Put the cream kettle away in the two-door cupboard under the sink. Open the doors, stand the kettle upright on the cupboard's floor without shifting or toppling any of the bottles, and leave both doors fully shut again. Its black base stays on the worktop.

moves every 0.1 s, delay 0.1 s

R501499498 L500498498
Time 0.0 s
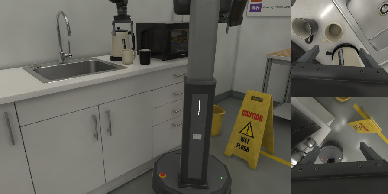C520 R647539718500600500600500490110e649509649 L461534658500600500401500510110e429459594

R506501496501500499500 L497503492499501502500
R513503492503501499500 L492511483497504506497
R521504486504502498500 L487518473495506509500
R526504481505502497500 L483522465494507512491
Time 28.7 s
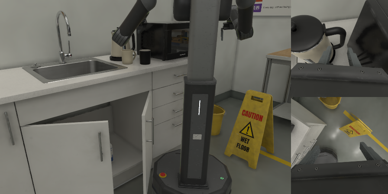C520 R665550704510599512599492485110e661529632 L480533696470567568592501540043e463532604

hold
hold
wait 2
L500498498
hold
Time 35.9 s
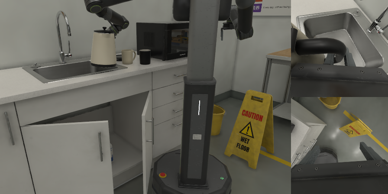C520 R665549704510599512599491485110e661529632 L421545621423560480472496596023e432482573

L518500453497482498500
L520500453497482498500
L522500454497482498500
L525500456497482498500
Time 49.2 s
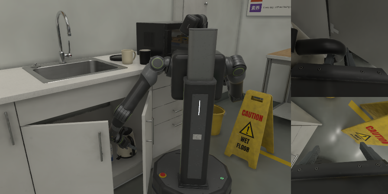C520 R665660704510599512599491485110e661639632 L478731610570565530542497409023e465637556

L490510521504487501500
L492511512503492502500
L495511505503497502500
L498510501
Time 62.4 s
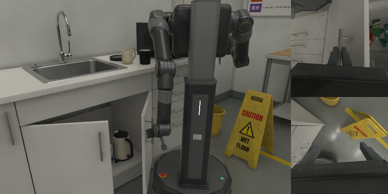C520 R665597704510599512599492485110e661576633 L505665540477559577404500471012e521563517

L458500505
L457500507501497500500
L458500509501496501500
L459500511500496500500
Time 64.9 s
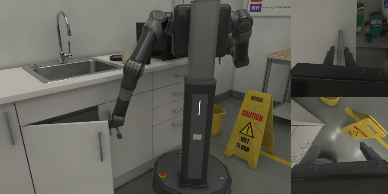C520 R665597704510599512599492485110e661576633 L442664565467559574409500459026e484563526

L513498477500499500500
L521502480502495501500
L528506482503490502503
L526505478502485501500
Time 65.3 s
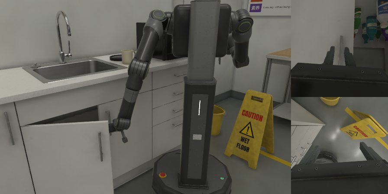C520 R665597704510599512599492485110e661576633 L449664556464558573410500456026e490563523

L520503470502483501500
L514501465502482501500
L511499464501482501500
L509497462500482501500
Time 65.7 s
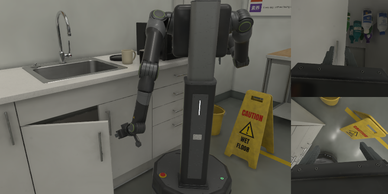C520 R665597704510599512599492485110e661576633 L459666542443555562427500432029e503565521

L508497461500482501503
L508497461501482501500
L506496461500482502500
L503495462500482502500
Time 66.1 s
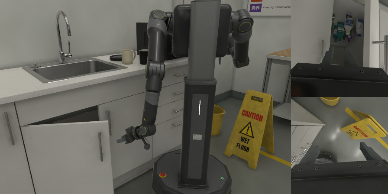C520 R665597704510599512599492485110e661576633 L462664527429554546445500416032e510565519

L500494461500482503500
L496494461500482503500
L491493463501482504500
L483492466501483505500
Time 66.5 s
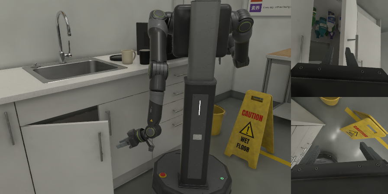C520 R665597704510599512599492485110e661576633 L461661508416550522473498404032e514565519

L474493471501484505500
L465495483502487504500
L461497495502492504500
L465499500
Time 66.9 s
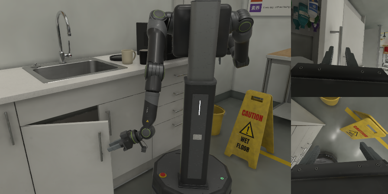C520 R665597704510599512599492485110e661576633 L451658498410544506493499400032e510567521

L473500500
L479500499
L484501500
L491500500
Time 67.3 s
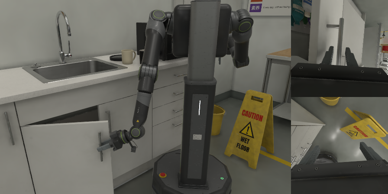C520 R665597704510599512599492485110e661576633 L437658498409542504496500400032e502570525

hold
hold
L500500499500499500468
hold
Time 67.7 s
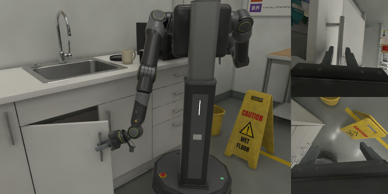C520 R665597704510599512599492485110e661576633 L436658498409542503496500400032e501570525

hold
hold
hold
hold
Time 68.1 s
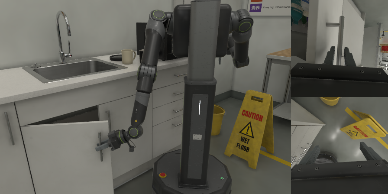C520 R665597704510599512599492485110e661576633 L436658498409542503497500400018e501570525

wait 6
L500501500
hold
hold
L500502513500505500500
L499502527500510500500
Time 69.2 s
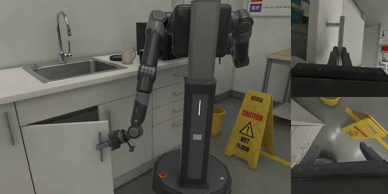C520 R665597704510599512599492485110e661576633 L436658498409542503497500400012e501570525

L497502539500513500500
L495502545500515499500
L493502547500516499500
L491502546500517500500
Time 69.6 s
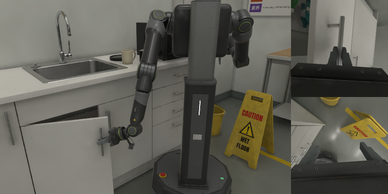C520 R665597704510599512599492485110e661576633 L435658513411542518480500402011e500567523

L488502545500517500500
L486502545500517500500
L485502542500516499500
L484502539499515499500
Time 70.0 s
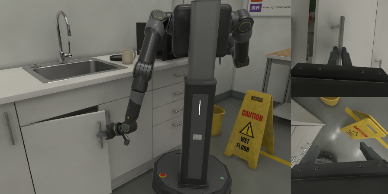C520 R665597704510599512599492485110e661576633 L430658533418541538458500409012e495566524

L484502534499513500500
L486502528500511500500
L489502520499509500500
L492502514499507499514
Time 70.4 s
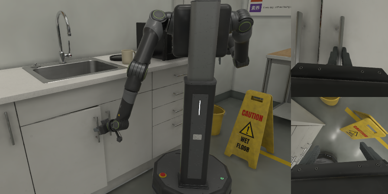C520 R665597704510599512599492485110e661576633 L424658548426541553442500419012e488567527

L496502506499504499500
hold
hold
hold
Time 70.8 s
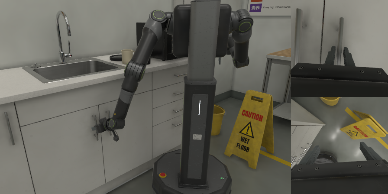C520 R665597704510599512599492485110e661576633 L422659552430542557437500422026e485568529

L500499499
hold
hold
hold
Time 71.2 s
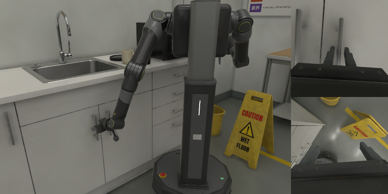C520 R665597704510599512599492485110e661576633 L422659552430543557437500423026e485567529

L509499493
L517498486
L522496481
L524494481500500500520
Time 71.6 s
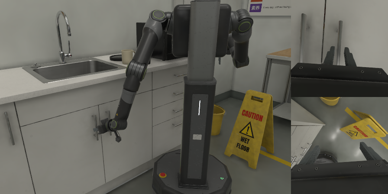C520 R665597704510599512599491485110e661576633 L426658548430543557437500423026e487567527

L524491480
L523489481500500500534
L522488482
L522487482
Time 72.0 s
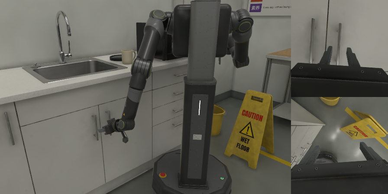C520 R665597704510599512599492485110e661576633 L437654540430543557437499422046e494562520

L518487484
L514489488
L507494494
L502498498
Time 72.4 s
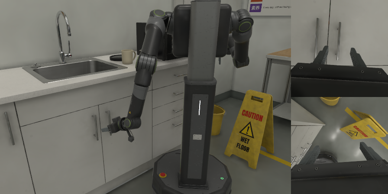C520 R665597704510599512599492485110e661576633 L444649534430543557437499422060e500556514

hold
hold
hold
hold
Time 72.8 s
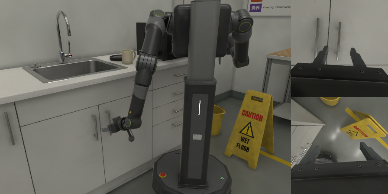C520 R665597704510599512599492485110e661576633 L444648534430543557437500423060e500555514

hold
hold
hold
hold
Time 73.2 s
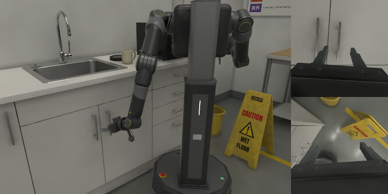C520 R665597704510599512599492485110e661576633 L444649534430543557437500423060e500555514

done
